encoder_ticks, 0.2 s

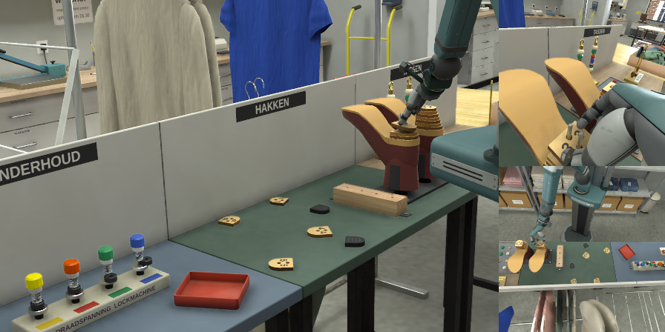R joints 13 31 122 -20 46, 619 -91 1028, 39 35 -85, 67 -74 0, 20, tips 15 22 124, 16 72 125, 6 43 74. Torso joints 738. Base. Camera -925 1005 1440, 89 -36 -28, -39 -92 -4
2193,2399,3434,1820,2570,20,15,22,124,16,72,125,6,43,74,738,0,0,2048

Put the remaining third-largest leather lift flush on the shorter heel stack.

2193,2424,3432,1795,2572,23,15,21,124,15,73,126,6,43,75,738,0,0,2048
